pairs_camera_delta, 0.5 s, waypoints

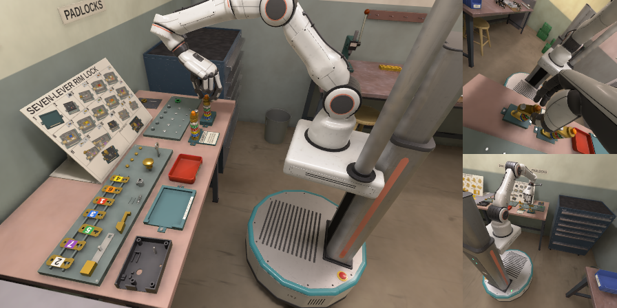R -106 -249 1039, 0 76 65, 96 18 -21, 28, tips 22 42 177, 33 91 178, 9 92 178, -14 57 93, -30 56 84. Base. Camera 1443, 3 -76 -65

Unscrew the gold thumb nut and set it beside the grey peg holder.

position x=+0 y=+3 z=+6 rotation rx=-1.9 ry=+33.6 rz=+29.3 grip=-1 thumb thumb_x=+0 thumb_y=+0 thumb_z=+0 middle middle_x=+0 middle_y=+0 middle_z=+0 ring ring_x=+0 ring_y=-1 ring_z=+1 little little_x=+0 little_y=-1 little_z=+0 | base forward=+0 left=+0 turn_left=+0.0
